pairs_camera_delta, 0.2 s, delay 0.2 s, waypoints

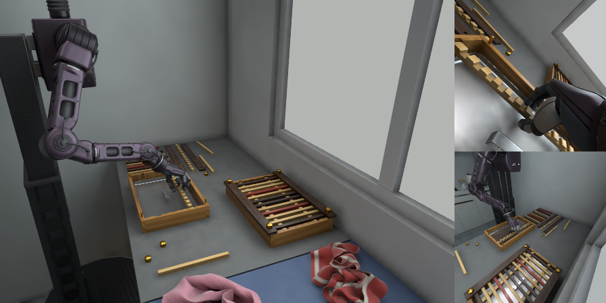R -181 137 1175, 10 93 36, 91 -23 34, 24, tips 12 21 104, 20 58 105, 5 58 105, -9 33 55, -18 33 50. Base. Camera 614, -1 -92 -38

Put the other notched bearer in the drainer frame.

position x=+0 y=-41 z=-6 rotation rx=-1.9 ry=-1.7 rz=+5.0 grip=+1 thumb thumb_x=+0 thumb_y=+0 thumb_z=+0 index index_x=+0 index_y=+0 index_z=+0 middle middle_x=+0 middle_y=+0 middle_z=+0 ring ring_x=+0 ring_y=+0 ring_z=+0 little little_x=+0 little_y=+0 little_z=+0 | base forward=+0 left=+0 turn_left=+0.0
